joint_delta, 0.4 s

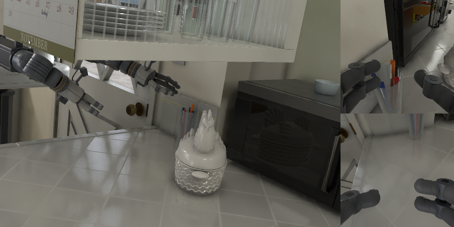R joints 0 89 226 57 -90 6, 694 33 1077, -1 84 -54, 99 -6 -12, 37, tips 0 -28 129, 12 27 130, -12 27 131. L joints 5 88 80 -55 -30 144, 747 337 1128, 81 49 -32, 48 -87 -10, 42, tips 0 30 146, 12 -29 147, -12 -29 147. Torso joints 715. Camera 1768 -738 1436, -66 70 -26, 70 71 13

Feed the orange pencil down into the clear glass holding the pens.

Rt500500500i500500500m500500500 L483505480491482511503t500501500i500498500m500499500
